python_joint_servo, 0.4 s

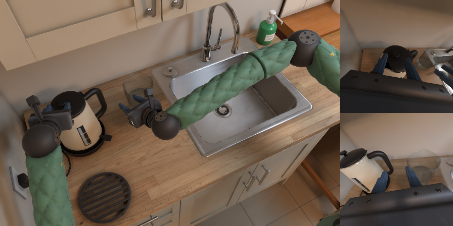R joints 95 -9 -100 88 -156 77 99, 779 433 1102, 90 26 -36, 27 -96 -3, 49. L joints 19 70 3 102 -99 55 -6, 800 652 1178, 83 -25 -49, -29 -96 0, 47. Torso joints 686. Camera 155 571 1930, 52 -24 -82, -44 -90 -1
right.servo_j([1.656, -0.156, -1.748, 1.536, -2.723, 1.336, 1.720])
right.gripper.move(0.049)
left.servo_j([0.340, 1.227, 0.057, 1.785, -1.736, 0.966, -0.106])
left.gripper.move(0.047)
torso.move(0.686)

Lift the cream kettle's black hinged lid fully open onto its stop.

right.servo_j([1.602, -0.270, -1.820, 1.294, -2.807, 1.204, 1.728])
left.servo_j([0.337, 1.226, 0.056, 1.788, -1.740, 0.963, -0.103])
torso.move(0.689)
